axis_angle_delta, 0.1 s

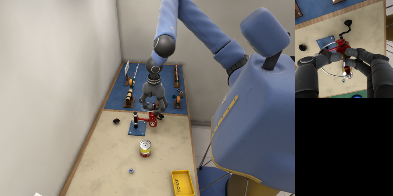R 494 30 148, -1 0 -100, -99 16 1, 7, tips 0 -17 159, 15 13 161, -15 13 161. Camera 327 718 781, 22 -76 -61, -96 -28 0

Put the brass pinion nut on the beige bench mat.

position: 0.0 0.0 0.0; gripper: 0.0; thumb: 0.0 0.4 -0.1; index: 0.0 -0.6 -0.1; middle: 0.0 -0.6 -0.1
